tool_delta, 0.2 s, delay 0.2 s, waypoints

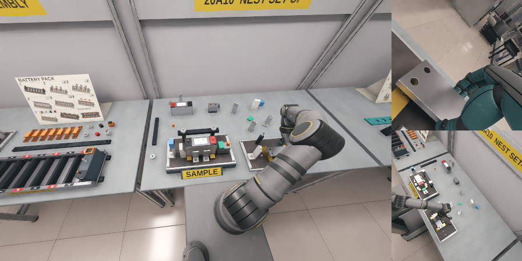R 462 620 338, 0 100 0, 9 0 -100, 44, tips 13 12 105, 17 68 106, 4 68 105. Base. Head -6 53. Camera 691, 0 80 61, 100 0 0

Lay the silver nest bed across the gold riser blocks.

R498499502500500499486t502528494i500482497m500490498 B500501500 E501500
